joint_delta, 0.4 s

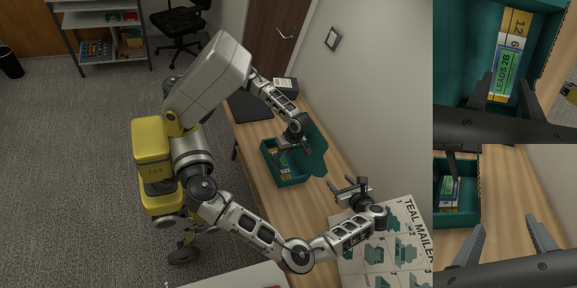R joints 80 50 -77 62 137 -70 -99, 584 -238 152, 21 82 -53, 94 -2 35, 60. L joints 93 4 -94 75 94 -86 -20, 466 -44 84, 1 -2 -100, -100 0 -1, 37. Torso joints 365. Base. Camera -23 -491 919, 21 55 -81, 96 -27 7

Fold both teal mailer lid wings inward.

R493500500500501504493500 L473750565729483616452500 T506 B500500500
